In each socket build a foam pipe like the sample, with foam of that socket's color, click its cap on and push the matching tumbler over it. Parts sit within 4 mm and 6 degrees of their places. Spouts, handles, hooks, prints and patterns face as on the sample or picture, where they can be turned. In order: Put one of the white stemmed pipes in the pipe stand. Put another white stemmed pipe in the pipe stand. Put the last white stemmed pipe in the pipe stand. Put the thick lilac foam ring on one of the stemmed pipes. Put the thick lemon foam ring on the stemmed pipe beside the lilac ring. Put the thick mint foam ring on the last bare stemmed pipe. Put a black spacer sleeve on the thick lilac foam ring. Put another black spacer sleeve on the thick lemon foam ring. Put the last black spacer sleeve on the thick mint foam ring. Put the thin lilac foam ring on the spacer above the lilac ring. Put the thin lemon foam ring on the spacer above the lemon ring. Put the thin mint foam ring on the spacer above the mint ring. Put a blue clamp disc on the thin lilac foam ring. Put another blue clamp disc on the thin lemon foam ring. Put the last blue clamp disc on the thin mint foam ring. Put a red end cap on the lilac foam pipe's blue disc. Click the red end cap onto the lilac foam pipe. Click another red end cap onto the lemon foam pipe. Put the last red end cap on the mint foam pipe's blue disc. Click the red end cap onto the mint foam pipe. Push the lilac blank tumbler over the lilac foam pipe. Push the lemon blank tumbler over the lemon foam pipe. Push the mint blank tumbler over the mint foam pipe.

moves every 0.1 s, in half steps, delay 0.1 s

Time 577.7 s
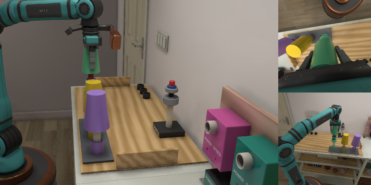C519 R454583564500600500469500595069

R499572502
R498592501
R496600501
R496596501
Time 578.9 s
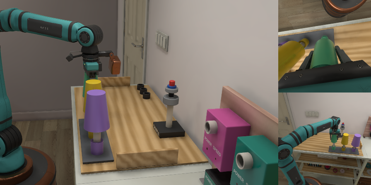C519 R454611564500600500469500595069

R500528500
hold
hold
hold
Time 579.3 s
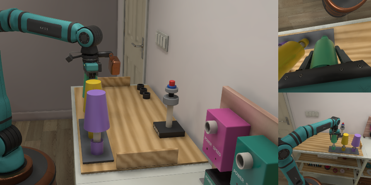C519 R454611564501600500469501595069

hold
R498510501
R498500501501500502517
R498496501
R498496501
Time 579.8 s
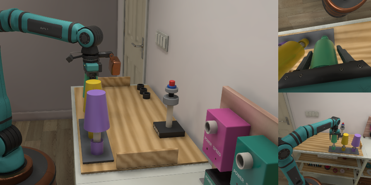C519 R454611564500600500469500595079

hold
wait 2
R498474501
R498448501
R498410501
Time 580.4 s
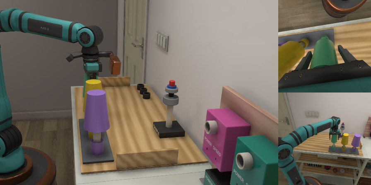C519 R454610564500600500469500595086

R498384501
R498370501
R498370501
R498388501
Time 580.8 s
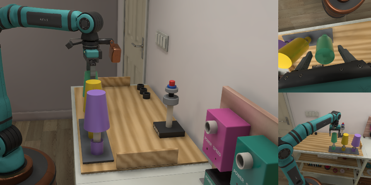C519 R454597564500600500469500595086

R498414501
R498448501
R498474501
hold
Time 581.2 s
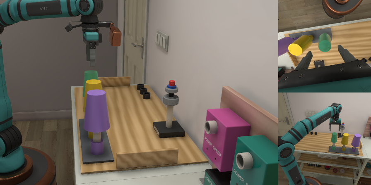C519 R454579564500600500469500595086

hold
hold
R499512502500500500460
R499524502500500500460
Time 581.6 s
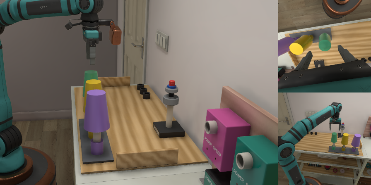C519 R454578564500600500469500595086

R499536502500500500460
R498538501500500500460
R498534501500500500463
R498530501
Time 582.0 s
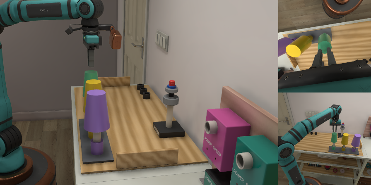C519 R454584564500600500469500595006

R498524501
R498518501
R498516501
R498516501
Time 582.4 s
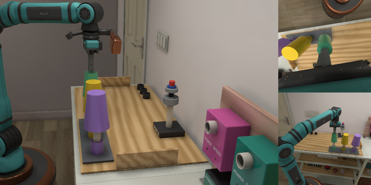C519 R454588564499600500469500595000

R498520501
R498524501
R498530501
R498536501
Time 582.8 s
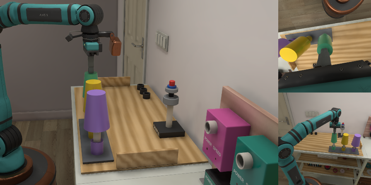C519 R454590564500600500469500595000

R500538500
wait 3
R502516499
R502496499
R500482500
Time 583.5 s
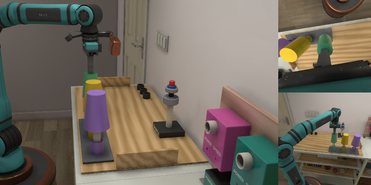C519 R454590564500600500469501595000

R498466501500500500540
R494448502500500500540
R494436502499500498540
R498440501500500500540
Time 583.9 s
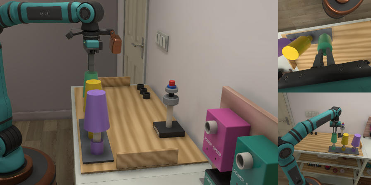C519 R454587564500600500469500595013

R498448501500500500540
R498466501500500500523
hold
R499492502
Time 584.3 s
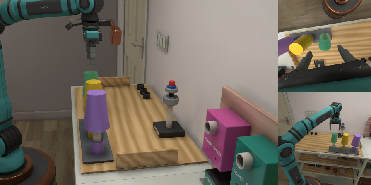C519 R454578564500600500469500595085

hold
hold
R498498501
R498506501500500500460
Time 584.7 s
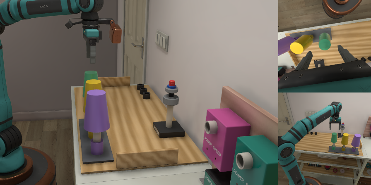C519 R454577564500600500469500595085

R498520501500500500460
R498536501500500500460
R498544501500500500460
R496544501500500500465
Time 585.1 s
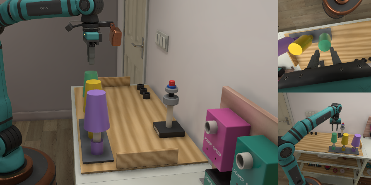C519 R454581564500600500469500595025

R496538501
R498530501
R498524501
R498522501
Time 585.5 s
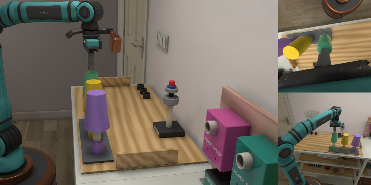C519 R454587564500600500469500595000

R498522501
R498526501
R498530501
R498538501
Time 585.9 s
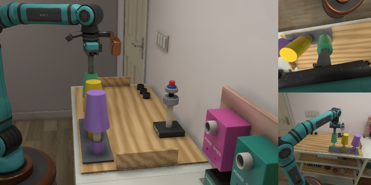C519 R454590564500600500469500595000

R500546500
R500550500
R502550499
hold
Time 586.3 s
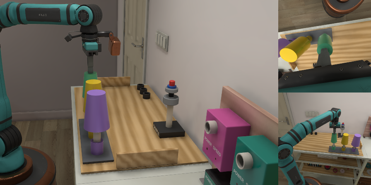C519 R454590564501600499469501595000

hold
R502522499
R502498499
R502482499
R500466500501500502540
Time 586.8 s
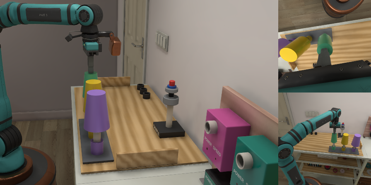C519 R454590564500600500469500595000

R496446501500500500540
R494436502500500500540
R496438501500500500540
R498448501500502500537
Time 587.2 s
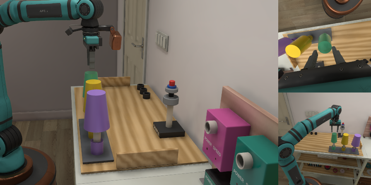C519 R454584564500600500469500595048

R498464501
hold
hold
hold
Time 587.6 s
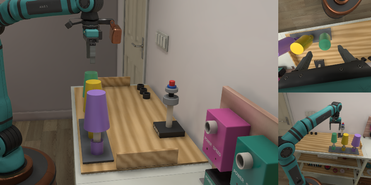C519 R454577564500600500470500595085

hold
hold
hold
hold
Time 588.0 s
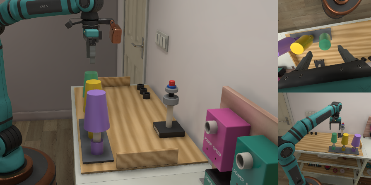C519 R454577564500600500470500595085

hold
hold
hold
hold
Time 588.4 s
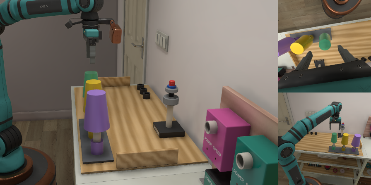C519 R454577564500600500470500595085

done
